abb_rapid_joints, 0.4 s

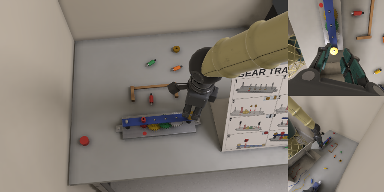R joints 141 -8 19 111 -10 -30 156, 660 -9 107, 0 0 -100, 79 -61 0, 38. Torso joints 605. Camera 392 237 829, 44 -14 -89, -34 -94 -2
MoveAbsJ [141.5,-8.2,18.5,110.9,-9.9,-30.5,155.8], vmax, fine, tool0;
g_MoveTo 38.1;
Set_torso [605.5];

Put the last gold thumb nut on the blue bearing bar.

MoveAbsJ [136.4,-0.9,20.7,100.4,-21.0,-39.8,136.1], vmax, fine, tool0;
g_MoveTo 41.0;
